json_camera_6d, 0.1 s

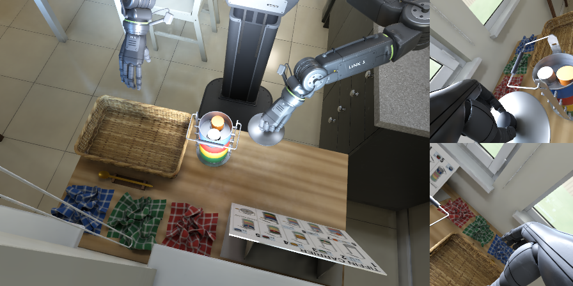R -206 -201 824, -4 42 91, -22 88 -42, 81, tips 13 -10 103, 18 89 104, 3 90 105, -11 90 102, -24 88 86. L 157 -52 872, -4 42 90, 74 -60 31, 12, tips 13 -21 104, 13 -55 105, 6 -38 53, -9 -35 47, -18 -35 43. Base. Camera 1069, 4 -42 -91
{"right": {"position": [-0.206, -0.201, 0.824], "rotation": [0.975, 0.218, -0.053, -0.220, 0.882, -0.417], "gripper": 0.081, "thumb": [0.013, -0.010, 0.103], "index": [0.018, 0.089, 0.104], "middle": [0.003, 0.090, 0.105], "ring": [-0.011, 0.090, 0.102], "little": [-0.024, 0.088, 0.086]}, "left": {"position": [0.157, -0.052, 0.872], "rotation": [-0.675, -0.679, 0.288, 0.737, -0.599, 0.313], "gripper": 0.012, "thumb": [0.013, -0.021, 0.104], "index": [0.013, -0.055, 0.105], "middle": [0.006, -0.038, 0.053], "ring": [-0.009, -0.035, 0.047], "little": [-0.018, -0.035, 0.043]}, "base": [0.000, 0.000, 0.000]}

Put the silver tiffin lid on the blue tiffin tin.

{"right": {"position": [-0.206, -0.201, 0.824], "rotation": [0.975, 0.218, -0.053, -0.220, 0.882, -0.416], "gripper": 0.081, "thumb": [0.013, -0.010, 0.103], "index": [0.018, 0.089, 0.104], "middle": [0.003, 0.090, 0.105], "ring": [-0.011, 0.090, 0.102], "little": [-0.024, 0.088, 0.086]}, "left": {"position": [0.112, -0.074, 0.866], "rotation": [-0.673, -0.682, 0.286, 0.738, -0.598, 0.312], "gripper": 0.000, "thumb": [0.015, -0.044, 0.096], "index": [0.017, -0.032, 0.096], "middle": [0.006, -0.037, 0.053], "ring": [-0.009, -0.036, 0.047], "little": [-0.018, -0.035, 0.043]}, "base": [0.000, 0.000, 0.000]}
